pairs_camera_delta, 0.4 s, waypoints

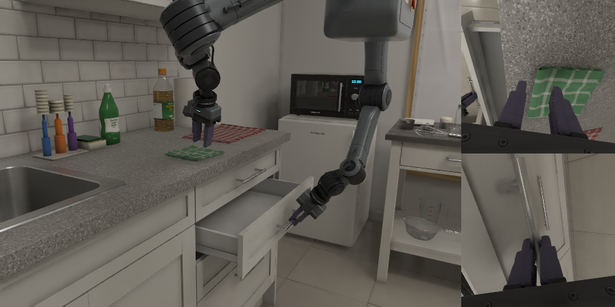R 236 246 1396, -54 69 48, 68 70 -23, 12. L -87 -42 1165, -9 84 53, -79 -39 48, 33. Base. Camera 1220, 1 -97 -24

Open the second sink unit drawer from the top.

R: position x=+147 y=+19 z=-81 rotation rx=+0.0 ry=+0.0 rz=-0.1 grip=-12 | L: position x=+2 y=+1 z=+0
